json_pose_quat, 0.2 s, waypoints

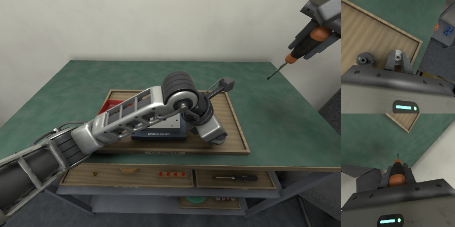R 472 -275 239, 49 -6 -87, 62 73 30, 29. L 375 -119 36, 17 -57 -80, -96 -29 0, 16. Base. Head 3 46. Camera 120 4 376, 69 4 -72, 6 -100 0
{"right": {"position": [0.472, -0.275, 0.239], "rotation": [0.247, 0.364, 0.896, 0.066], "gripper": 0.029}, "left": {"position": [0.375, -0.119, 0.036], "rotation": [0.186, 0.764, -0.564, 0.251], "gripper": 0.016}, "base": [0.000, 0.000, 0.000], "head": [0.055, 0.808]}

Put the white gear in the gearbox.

{"right": {"gripper": 0.019}, "left": {"position": [0.375, -0.118, 0.065], "gripper": 0.000}}
